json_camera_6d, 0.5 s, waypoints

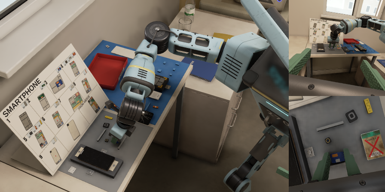R -107 160 1329, -30 55 78, 46 -63 63, 30. L 345 241 929, -77 -40 50, 64 -48 60, 110. Base. Camera 1081, -1 -71 -71
{"right": {"position": [-0.107, 0.160, 1.329], "rotation": [-0.834, -0.548, 0.066, 0.462, -0.628, 0.626], "gripper": 0.030}, "left": {"position": [0.345, 0.241, 0.929], "rotation": [0.000, -0.783, -0.622, 0.644, -0.476, 0.599], "gripper": 0.110}, "base": [0.000, 0.000, 0.000]}

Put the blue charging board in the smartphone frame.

{"right": {"position": [-0.064, 0.080, 1.361], "rotation": [-0.835, -0.547, 0.067, 0.462, -0.629, 0.625], "gripper": 0.028}, "left": {"position": [0.346, 0.241, 0.928], "rotation": [0.001, -0.783, -0.621, 0.644, -0.475, 0.600], "gripper": 0.110}, "base": [0.000, 0.000, 0.000]}
